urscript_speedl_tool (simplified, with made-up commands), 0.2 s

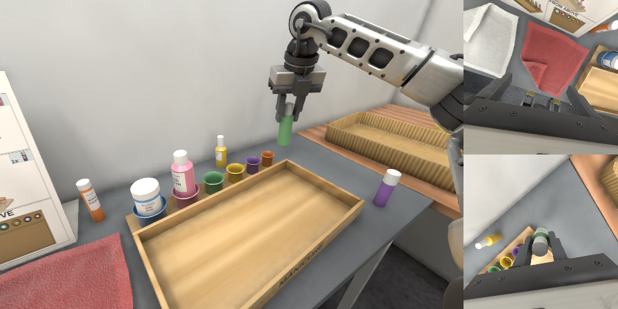R 141 186 502, -2 98 20, 99 0 12, 33. L -287 126 74, 0 100 0, 77 0 64, 110. Base. Head -31 31. Camera 326, 0 51 86, 100 0 0

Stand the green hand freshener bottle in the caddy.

right: speedl(in_tool([-0.104, -0.198, -0.042, 0.00, 0.00, 0.00]), a=5)
right: rq_move(183)
left: speedl(in_tool([0.000, 0.000, 0.000, 0.00, 0.00, 0.00]), a=5)
left: rq_move(0)
set_base([0.000, 0.000, 0.00])
set_head([0.00, 0.00])
